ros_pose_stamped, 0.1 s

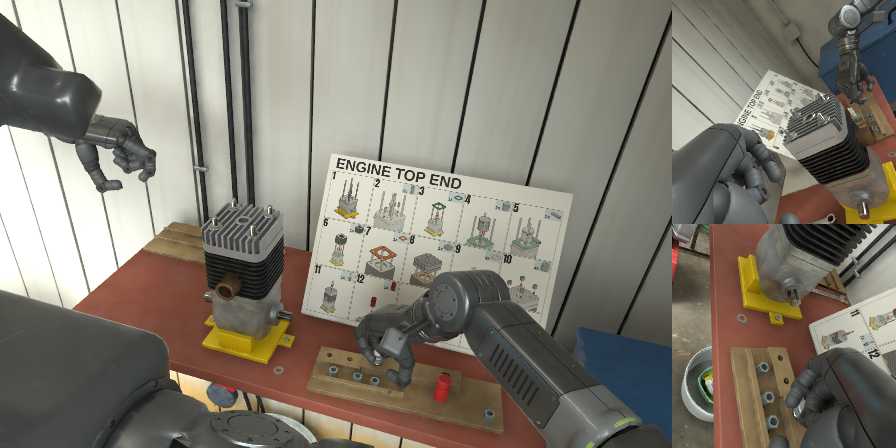R 414 -264 68, -3 0 -100, 56 83 -2, 14, tips 17 26 107, 17 68 108, 6 43 74, -10 41 66, -21 39 60. L 468 162 262, 11 -36 -93, -29 88 -38, 17, tips 17 -24 106, 17 -69 108, 6 -43 74, -10 -41 66, -22 -39 60. Base. Camera -108 -326 633, 82 23 -52, 30 -95 5
right_pose: {position: {x: 0.4138, y: -0.2642, z: 0.0681}, orientation: {x: -0.295, y: -0.955, z: 0.006, w: 0.012}}
right_gripper: {position: 0.0143}
right_thumb: {thumb_x: 0.0168, thumb_y: 0.0262, thumb_z: 0.1068}
right_index: {index_x: 0.0171, index_y: 0.0676, index_z: 0.1079}
right_middle: {middle_x: 0.0061, middle_y: 0.0434, middle_z: 0.0745}
right_ring: {ring_x: -0.0102, ring_y: 0.0407, ring_z: 0.0664}
right_little: {little_x: -0.0211, little_y: 0.0390, little_z: 0.0599}
left_pose: {position: {x: 0.4683, y: 0.1622, z: 0.2619}, orientation: {x: -0.155, y: 0.969, z: -0.190, w: 0.028}}
left_gripper: {position: 0.0170}
left_thumb: {thumb_x: 0.0171, thumb_y: -0.0243, thumb_z: 0.1058}
left_index: {index_x: 0.0171, index_y: -0.0692, index_z: 0.1079}
left_middle: {middle_x: 0.0061, middle_y: -0.0435, middle_z: 0.0742}
left_ring: {ring_x: -0.0098, ring_y: -0.0406, ring_z: 0.0661}
left_little: {little_x: -0.0216, little_y: -0.0391, little_z: 0.0599}
base: {forward: 0.0000, left: 0.0000, turn_left: 0.000}

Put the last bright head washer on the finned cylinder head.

right_pose: {position: {x: 0.4075, y: -0.2417, z: 0.0649}, orientation: {x: -0.371, y: -0.928, z: 0.002, w: 0.011}}
right_gripper: {position: 0.0187}
right_thumb: {thumb_x: 0.0172, thumb_y: 0.0231, thumb_z: 0.1067}
right_index: {index_x: 0.0169, index_y: 0.0663, index_z: 0.1073}
right_middle: {middle_x: 0.0061, middle_y: 0.0434, middle_z: 0.0735}
right_ring: {ring_x: -0.0102, ring_y: 0.0397, ring_z: 0.0664}
right_little: {little_x: -0.0211, little_y: 0.0390, little_z: 0.0589}
left_pose: {position: {x: 0.4682, y: 0.1621, z: 0.2620}, orientation: {x: -0.155, y: 0.969, z: -0.190, w: 0.028}}
left_gripper: {position: 0.0176}
left_thumb: {thumb_x: 0.0171, thumb_y: -0.0241, thumb_z: 0.1059}
left_index: {index_x: 0.0171, index_y: -0.0691, index_z: 0.1079}
left_middle: {middle_x: 0.0061, middle_y: -0.0435, middle_z: 0.0745}
left_ring: {ring_x: -0.0099, ring_y: -0.0406, ring_z: 0.0662}
left_little: {little_x: -0.0214, little_y: -0.0391, little_z: 0.0599}
base: {forward: -0.0001, left: -0.0001, turn_left: 0.000}
